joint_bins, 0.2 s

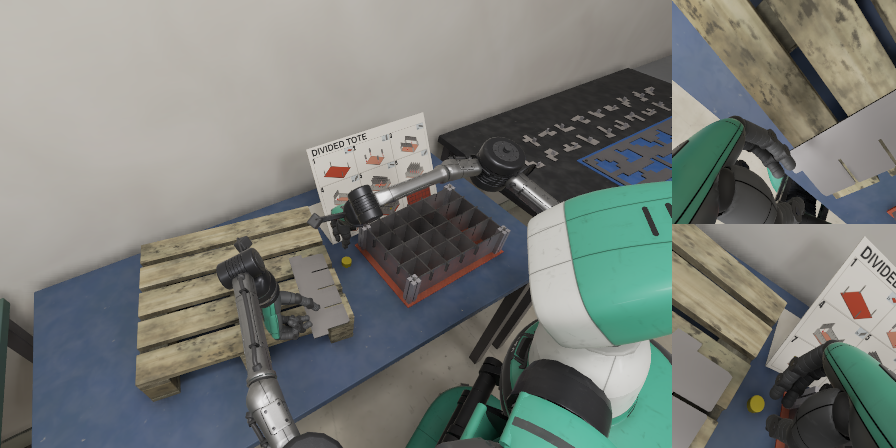R joints 118 19 -96 87 -109 96 -82, 588 -34 167, -6 2 -100, 84 -53 -6, 13, tips 15 33 125, 24 61 125, 6 61 126, -10 40 66, -22 39 60. L joints 119 47 -102 81 121 -99 95, 514 177 168, -50 -67 -54, -18 -53 83, 27, tips 15 -26 124, 23 -68 125, 6 -68 125, -10 -40 66, -21 -39 60. Torso joints 163. Base. Camera 219 448 858, 44 -54 -72, -78 -63 -1

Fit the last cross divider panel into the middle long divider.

125 97 128 83 128 123 115 34 128 128 128 128 128 128 128 128 128 128 128 128 128 128 128 125 132 130 125 132 127 121 71 128 128 128 128 128 128 128 128 128 128 128 128 128 128 128 128 128 128 128
